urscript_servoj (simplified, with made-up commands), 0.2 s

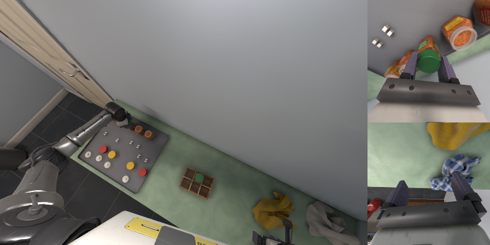R joints -6 91 -82 136 2 -45 88, 50 -399 170, 0 0 -100, 0 -100 0, 94. L joints 12 50 -33 86 50 -74 138, 418 440 93, 0 0 -100, 86 50 0, 46. Torso joints 581. Base. Head 15 69. Camera 214 15 884, 35 9 -93, 26 -97 0
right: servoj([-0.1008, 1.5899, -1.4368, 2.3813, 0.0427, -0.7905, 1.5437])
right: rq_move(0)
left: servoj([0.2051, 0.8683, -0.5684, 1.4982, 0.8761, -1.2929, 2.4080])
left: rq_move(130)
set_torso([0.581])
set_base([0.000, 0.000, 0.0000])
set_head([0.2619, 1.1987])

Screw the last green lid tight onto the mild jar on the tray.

right: servoj([-0.1008, 1.5930, -1.4369, 2.3826, 0.0426, -0.7893, 1.5440])
left: servoj([0.2364, 0.8902, -0.6380, 1.4855, 0.9021, -1.2532, 2.0719])
left: rq_move(157)
set_base([0.000, 0.000, -0.0003])
set_head([0.2631, 1.1987])
